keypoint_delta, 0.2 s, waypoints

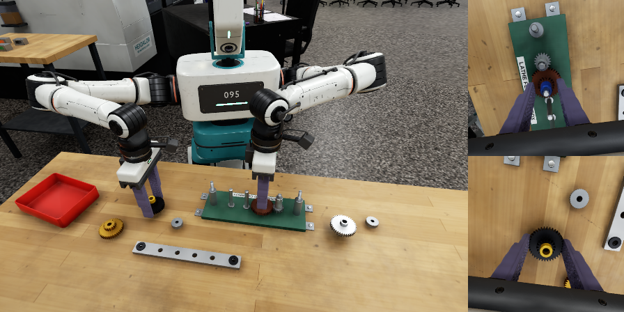R -230 540 491, 0 100 0, -17 0 -99, 55. L 64 512 481, 0 100 0, -17 0 -98, 38. Base. Camera 568, -1 61 79, 100 2 0

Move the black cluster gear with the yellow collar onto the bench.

R500500500498501490502501510 L500500500 B500500500
